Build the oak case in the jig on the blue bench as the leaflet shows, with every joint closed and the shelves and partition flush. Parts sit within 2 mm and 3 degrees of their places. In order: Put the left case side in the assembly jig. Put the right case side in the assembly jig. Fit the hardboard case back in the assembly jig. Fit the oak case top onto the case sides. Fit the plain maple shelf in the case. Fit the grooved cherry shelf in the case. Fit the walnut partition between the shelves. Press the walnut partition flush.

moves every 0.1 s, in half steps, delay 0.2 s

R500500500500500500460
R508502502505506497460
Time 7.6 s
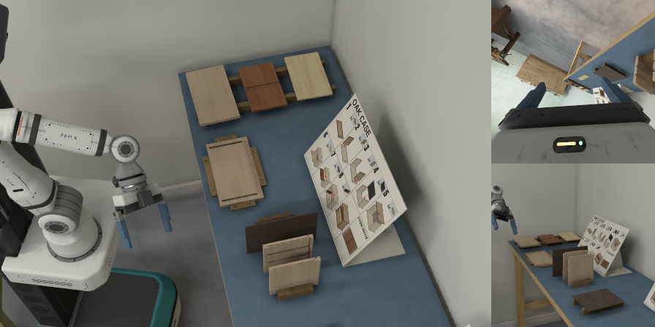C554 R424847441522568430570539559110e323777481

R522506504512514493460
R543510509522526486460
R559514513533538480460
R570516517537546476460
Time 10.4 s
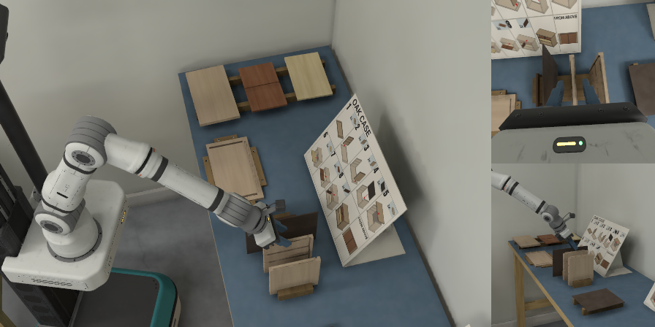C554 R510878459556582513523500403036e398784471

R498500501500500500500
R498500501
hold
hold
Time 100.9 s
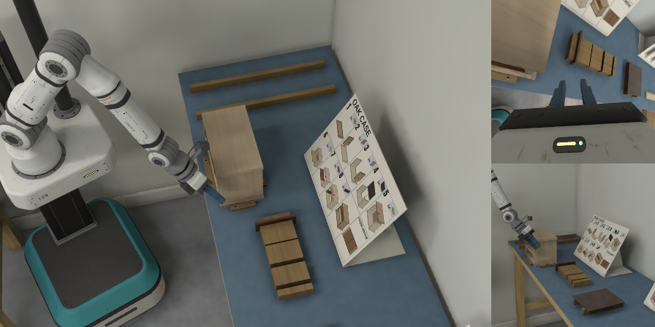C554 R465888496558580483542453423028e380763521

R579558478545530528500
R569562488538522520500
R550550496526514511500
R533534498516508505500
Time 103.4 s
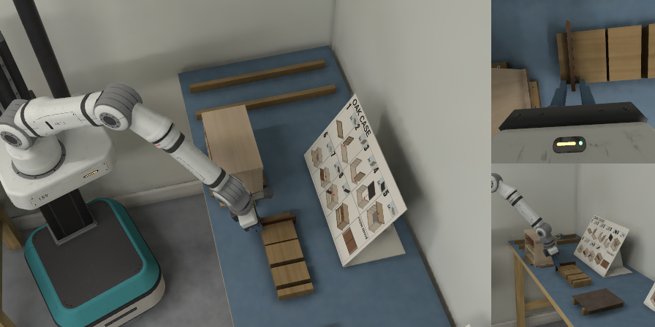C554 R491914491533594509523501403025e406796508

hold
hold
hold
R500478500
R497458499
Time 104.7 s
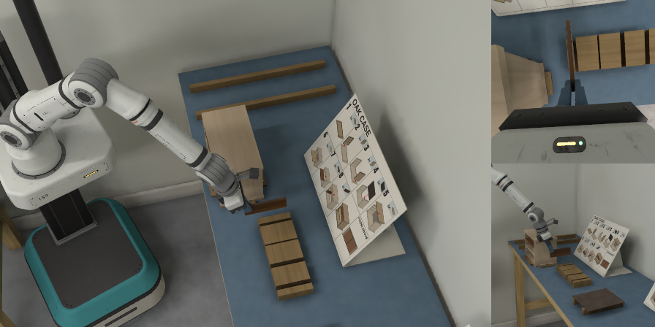C554 R483893493536593507520499402007e392776513

R402438528498504492500
R399444532499504494500
R397452537500504496500
R397462542498504496500
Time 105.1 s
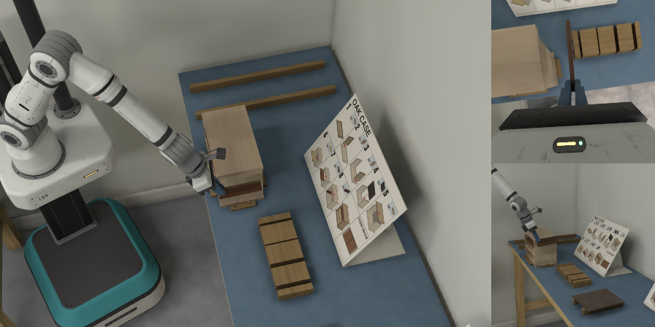C554 R463876498544590503516496401007e373759519

R395476550
R396488556
R403508564502496504500
R412528572503494510500
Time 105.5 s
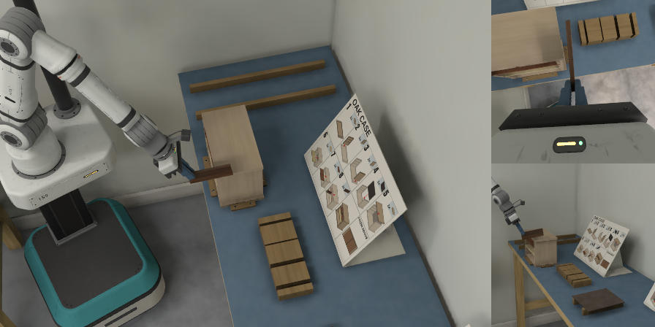C554 R444868505547589501513494401007e353749527

R432548580503492514500
R453560582504492516500
R479560570503492514500
R501550556504494512500
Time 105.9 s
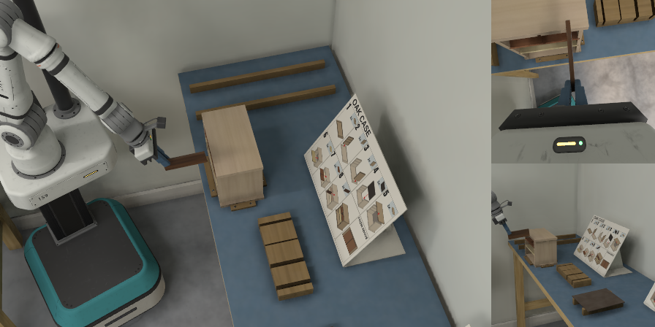C554 R424872521542591503517496401007e342746532

R511534537504496507500
R511522526503496505500
R509512516
R506506511
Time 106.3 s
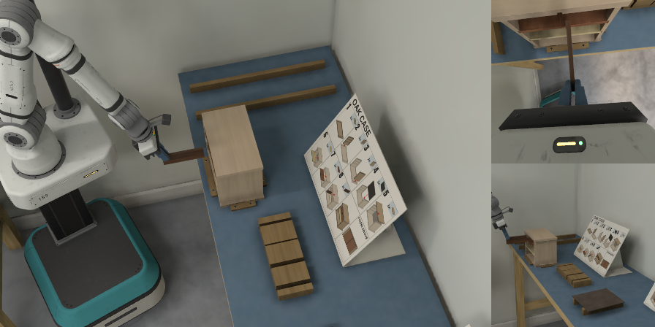C554 R422883533534594507521499402007e353749534

R503504505
hold
hold
R500498500
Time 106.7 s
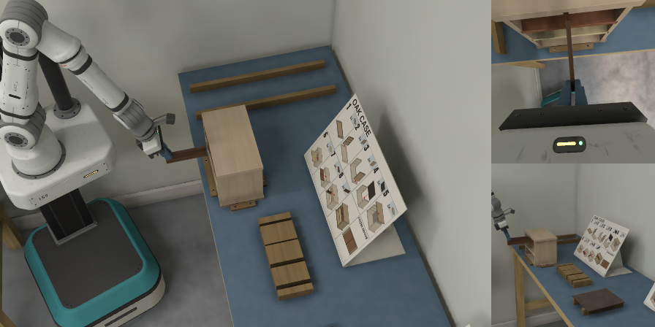C554 R423885535533594507522500402007e356750534

hold
hold
R505500502
R509500504
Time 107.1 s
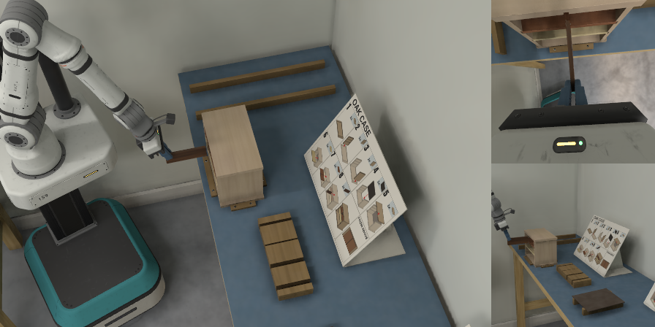C554 R423885535533594508522500402007e356750534

R510500506
R509498504
R510498501
R510498501
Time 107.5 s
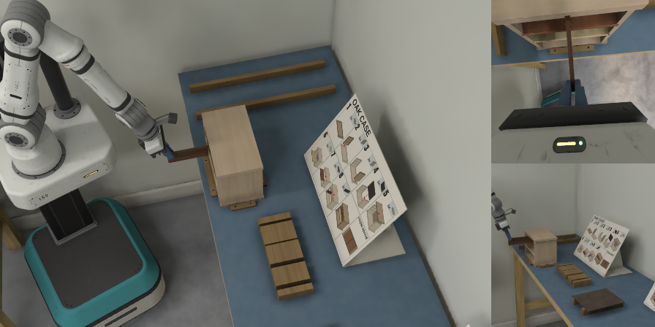C554 R425885536533594507522500402007e357750535

R510498501
R508498502
hold
hold
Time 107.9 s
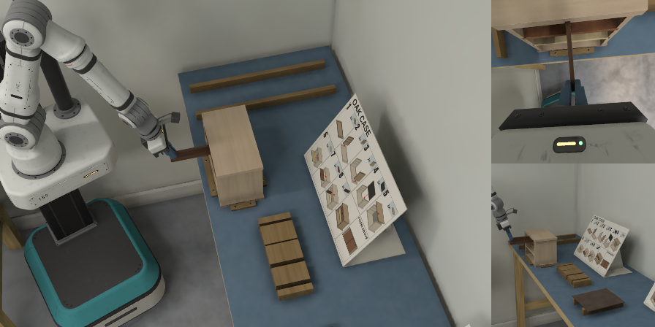C554 R427885536533594508522500402007e358751535

R500500500
hold
R503500501
R521500505
R541500510
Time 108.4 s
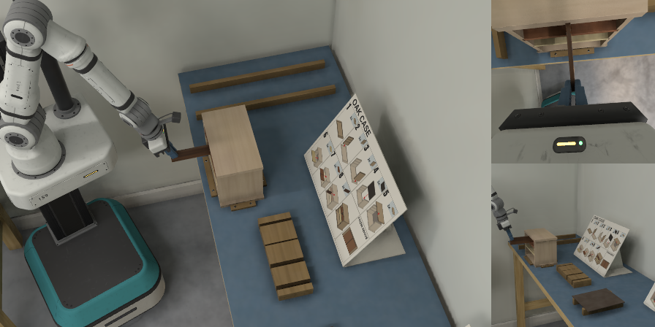C554 R427885537533594508522500402007e358751535

R559500513
R565498515
R566498517
R563500516
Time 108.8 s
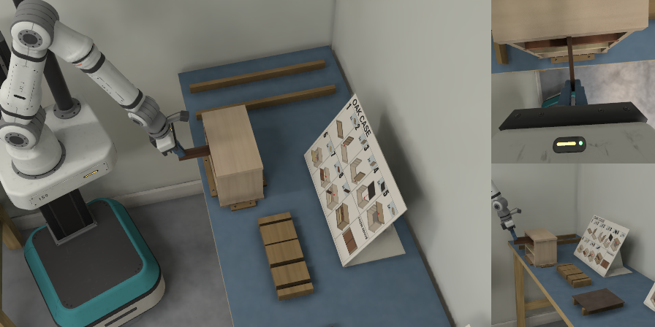C554 R434885538533594508522500403007e363753535

R552500513
R539498509
R523498506
R515500503500500500511
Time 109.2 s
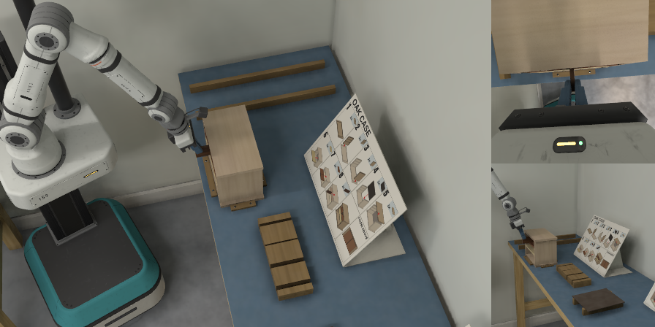C554 R447885541533594507522500402007e370756537

hold
R503500501
hold
R497500499
